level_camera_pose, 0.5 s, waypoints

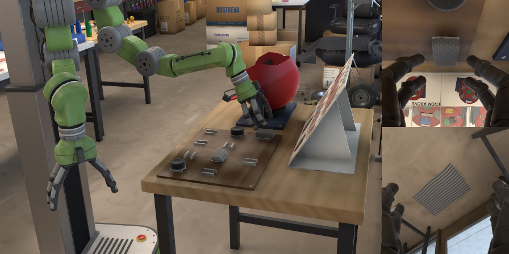R -292 534 969, 0 100 0, 88 0 47, 126, tips 18 -74 147, 18 74 147, -18 74 147, -18 -74 147. L 212 561 1466, 43 88 -18, 38 0 92, 58, tips 18 37 147, 18 -37 147, -18 -37 147, -18 38 147. Base. Camera 629, -2 36 93, 100 6 0
R427634492500600500588500547126t500500500i500500500m500500500r500500500 L553640616543588482538500592058t500500500i500500500m500500500r500500500 B500500500

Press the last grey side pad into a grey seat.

L558648614543589483537499593043t500496500i500505500m500505500r500495500
